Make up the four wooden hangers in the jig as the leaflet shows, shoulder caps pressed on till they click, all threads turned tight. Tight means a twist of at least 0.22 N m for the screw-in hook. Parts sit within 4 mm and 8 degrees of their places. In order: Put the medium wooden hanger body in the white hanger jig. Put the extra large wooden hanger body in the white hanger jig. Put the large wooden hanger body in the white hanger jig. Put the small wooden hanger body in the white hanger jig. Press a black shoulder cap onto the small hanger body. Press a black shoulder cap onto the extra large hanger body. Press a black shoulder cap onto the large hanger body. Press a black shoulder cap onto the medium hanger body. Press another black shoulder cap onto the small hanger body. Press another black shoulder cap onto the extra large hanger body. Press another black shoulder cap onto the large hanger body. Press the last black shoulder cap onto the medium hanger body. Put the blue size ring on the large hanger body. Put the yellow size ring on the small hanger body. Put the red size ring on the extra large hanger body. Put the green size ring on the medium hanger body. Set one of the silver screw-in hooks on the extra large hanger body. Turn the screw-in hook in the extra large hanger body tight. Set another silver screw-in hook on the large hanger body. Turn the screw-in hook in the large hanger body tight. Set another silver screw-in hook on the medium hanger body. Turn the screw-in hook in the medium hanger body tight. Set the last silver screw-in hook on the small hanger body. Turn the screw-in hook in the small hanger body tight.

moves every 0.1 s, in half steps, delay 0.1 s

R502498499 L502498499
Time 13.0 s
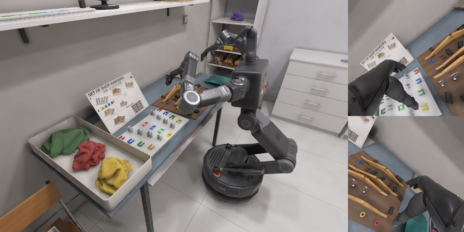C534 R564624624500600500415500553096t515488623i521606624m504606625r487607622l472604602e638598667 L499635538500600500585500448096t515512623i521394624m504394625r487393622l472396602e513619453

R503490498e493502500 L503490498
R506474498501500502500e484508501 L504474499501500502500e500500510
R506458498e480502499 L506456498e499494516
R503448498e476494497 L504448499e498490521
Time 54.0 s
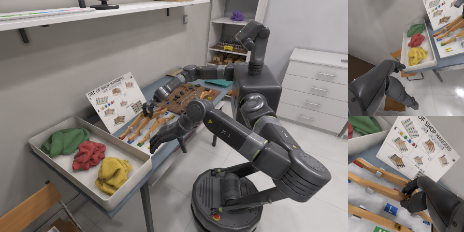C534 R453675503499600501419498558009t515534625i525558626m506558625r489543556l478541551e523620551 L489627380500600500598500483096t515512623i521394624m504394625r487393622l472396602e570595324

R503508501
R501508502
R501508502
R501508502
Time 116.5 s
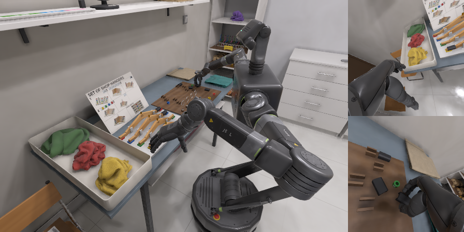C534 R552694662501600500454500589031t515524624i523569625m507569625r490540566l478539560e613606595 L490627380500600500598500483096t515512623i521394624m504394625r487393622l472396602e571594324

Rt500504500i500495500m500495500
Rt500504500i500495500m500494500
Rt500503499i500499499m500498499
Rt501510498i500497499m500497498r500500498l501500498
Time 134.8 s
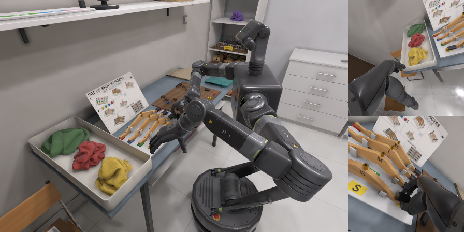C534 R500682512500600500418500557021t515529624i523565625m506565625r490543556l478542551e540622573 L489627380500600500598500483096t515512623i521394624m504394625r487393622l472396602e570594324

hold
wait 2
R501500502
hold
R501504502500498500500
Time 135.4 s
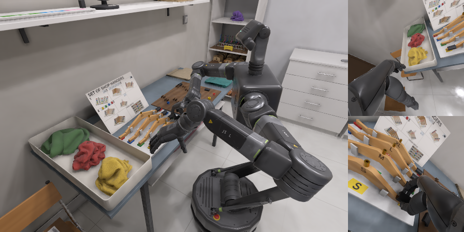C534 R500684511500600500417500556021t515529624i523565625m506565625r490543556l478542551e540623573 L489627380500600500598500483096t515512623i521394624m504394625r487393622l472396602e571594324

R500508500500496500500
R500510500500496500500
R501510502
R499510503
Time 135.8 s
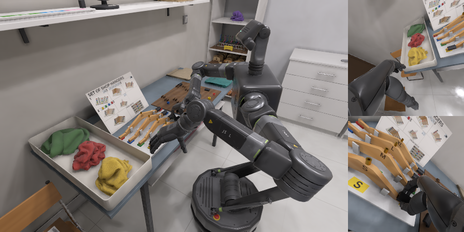C534 R500686511500600500416500554021t515529624i523565625m506565625r490543556l478542551e541623573 L489627380500600500598500483096t515512623i521394624m504394625r487393622l472396602e571594324

R499510503
R501510502
R503510501
R501510502
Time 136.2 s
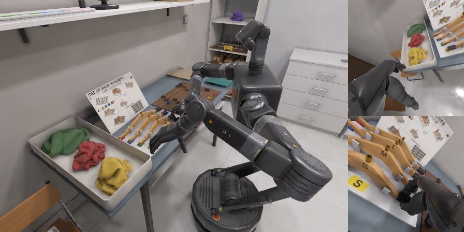C534 R500688511500600501416500554021t515529624i523565625m506565625r490543556l478542551e541624573 L489627380500600500598500483096t515512623i521394624m504394625r487393622l472396602e571594324

R501508502
R501506502
R501506502
hold
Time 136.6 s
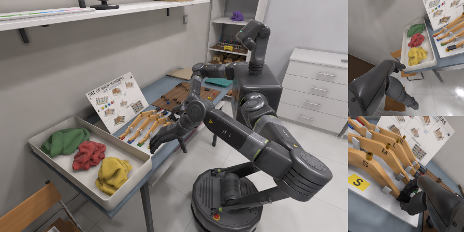C534 R500689511500600500416500554021t514529624i523565625m506565625r490543556l478542551e541625573 L489627380500600500598500483096t515512623i521394624m504394625r487393622l472396602e571594324

hold
R501506502t503522493i499489497m500490497
R501510502t503526490i498487495m500488495
R501516502t504528489i498485495m500486495
R501520502
R501522502
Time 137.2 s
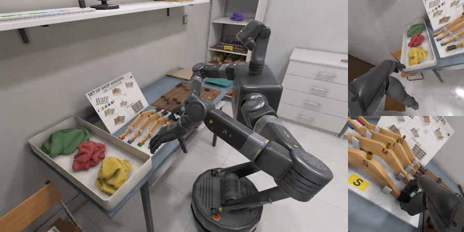C534 R500690511499600501416499554020t514529624i523564625m506564624r490543556l478542551e541626573 L490627380500600500598500483096t515512623i521394624m504394625r487393622l472396602e571594324

R501526502i499486496
R501530502
R501534502
R497502502500500500500
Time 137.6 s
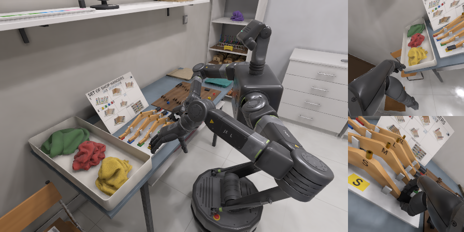C534 R500690511499600501416498554020t514529624i524563625m506564624r490543556l478542551e542626573 L490627380500600500598500483096t515512623i521394624m504394625r487393622l472396602e570594324

R498498501499500498500
R498502501
hold
hold
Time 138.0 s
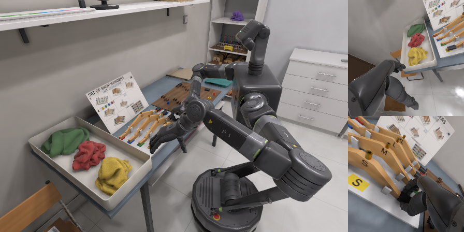C534 R500690512499600500416499554020t514528624i524563625m506563625r490543556l478542551e542626573 L489627380500600500598500483096t515512623i521394624m504394625r487393622l472396602e570594324

hold
R502500499501498497500t503526491i498489496m499488495
Rt501512497i499495499m500495498
R502498499t500499500i501500500m501500500
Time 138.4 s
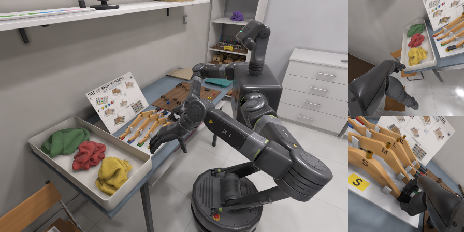C534 R500690511500600501416500554020t514528624i524564625m506564625r490543556l478542551e542626573 L489627380500600500598500483096t515512623i521394624m504394625r487393622l472396602e571594324

Rt500499500i500501500m500501500
Rt500498500i500501500m500501500
Rt500498500i500502500m500502500
Rt500497500i500503500m500503500
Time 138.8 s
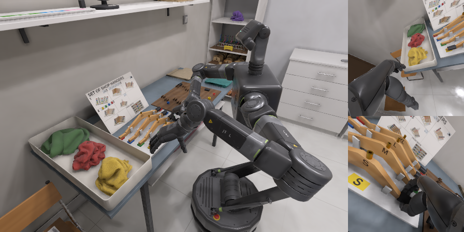C534 R500690511500600501416500554025t514526624i524566625m506566625r490543556l478542551e541626573 L489627380500600500598500483096t515512623i521394624m504394625r487393622l472396602e571594324

Rt500495500i500507500m500507500r500498503l501498502
Rt501496500i500505500m500505500r500498506l500499503
Rt501498500r500499504l501498505
R501498504r500500502l500499503
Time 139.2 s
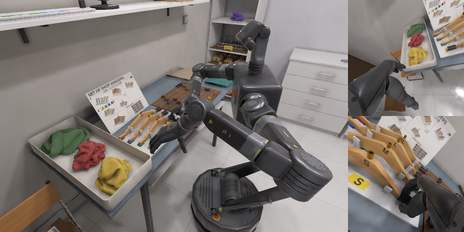C534 R500690511500600501416500554036t515521624i524572625m506572625r490541560l478541553e541626573 L489627380500600500598500483096t515512623i521394624m504394625r487393622l472396602e571594324

R502500506r500500502l501498503
Rl501499503
Rr500500502
Rr500500502l500500502
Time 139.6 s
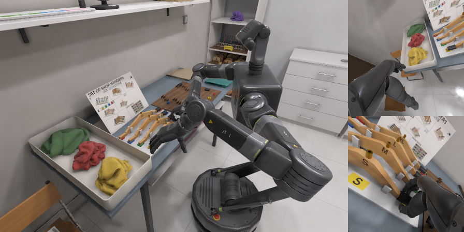C534 R500690512500600501416500554036t515521624i524572625m506572625r490541563l479539558e542626573 L489627380500600500598500483096t515512623i521394624m504394625r487393622l472396602e571594324

Rr500500502
Rr500500502l500500501
R499488503
R499470503r500499501
R499446503
R500424500e494460509
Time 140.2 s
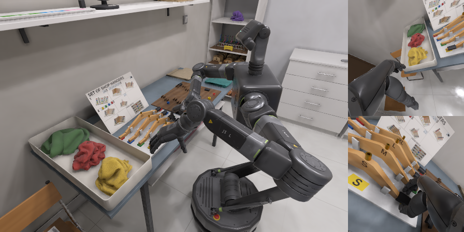C534 R500687512500600501416500554036t515521624i524572625m506572625r490541565l479539559e542625573 L489627380500600500598500483096t515512623i521394624m504394625r487393622l472396602e571594324

R500412500e492454506
R499412503e493454505
R499426503e495462503
R499444503e497470502
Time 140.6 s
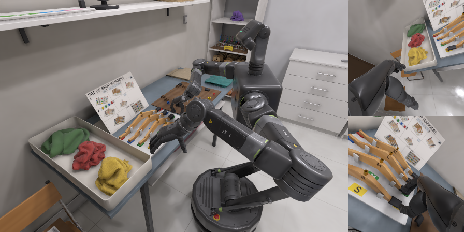C534 R500671512500600501416500554036t515521624i524572625m506572625r490540566l479539559e541617575 L489627380500600500598500483096t515512623i521394624m504394625r487393622l472396602e571594324

R501464502
hold
hold
hold
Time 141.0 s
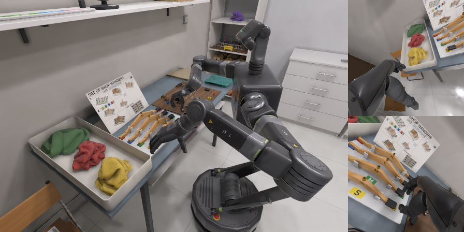C534 R500663512500600501416500554036t515521624i524572625m506572625r490540566l479539559e540612575 L489627380500600500598500483096t515512623i521394624m504394625r487393622l472396602e571594324

B504500500
B516500500
R497500502 B531500500
B543500499
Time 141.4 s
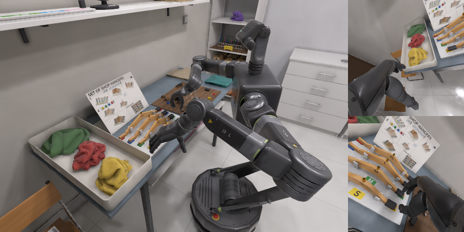C534 R499662512500600501416499554036t515521624i524572625m506572625r490540566l479539559e537612575 L488627380500600501598501483096t515512623i521394624m504394625r487393622l472396602e568594324

B547500499
B544500500
B533500500
B516500500
